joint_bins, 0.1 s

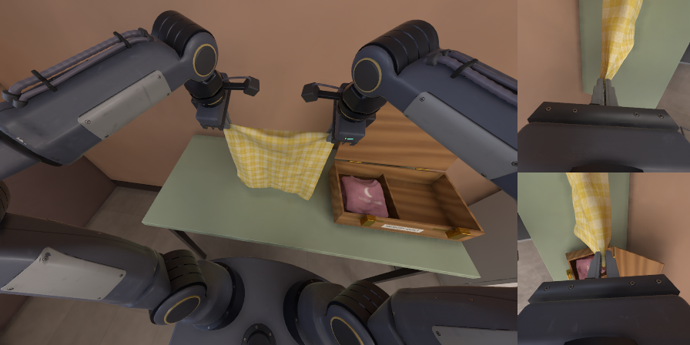R joints -34 3 4 90 -32 78 -52, 419 -120 364, 44 -1 -90, 90 -1 44, 8. L joints -42 0 -10 91 -31 77 -59, 423 159 366, 45 -1 -89, -89 1 -45, 2. Torso joints 424. Base. Camera 46 12 651, 61 9 -78, 15 -99 0

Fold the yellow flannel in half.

125 124 131 128 126 132 131 14 125 123 132 128 125 132 131 11 128 128 128 128
